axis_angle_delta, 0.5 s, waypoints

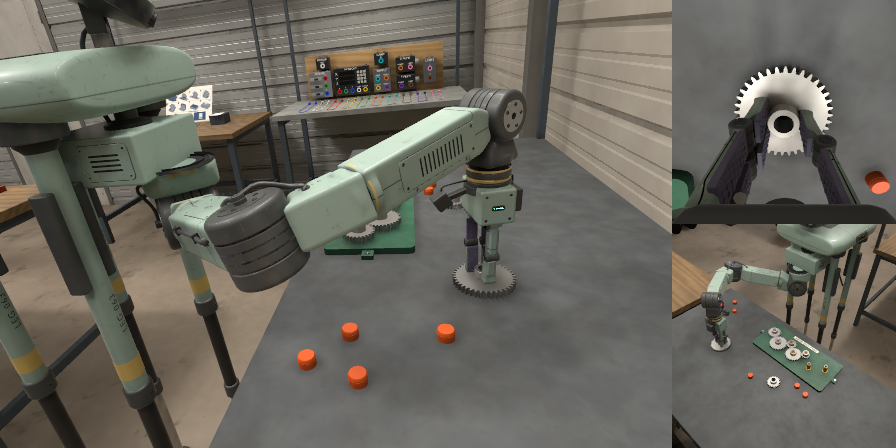R 750 -48 30, 0 0 -100, 19 -98 0, 29. Base. Camera 639 -640 387, -19 89 -41, 98 16 -11

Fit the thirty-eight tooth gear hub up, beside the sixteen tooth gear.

position: -1.8 4.2 7.0; rotation: -0.20 -0.76 0.62 1.0; gripper: 1.9
base: 0.0 0.0 0.0
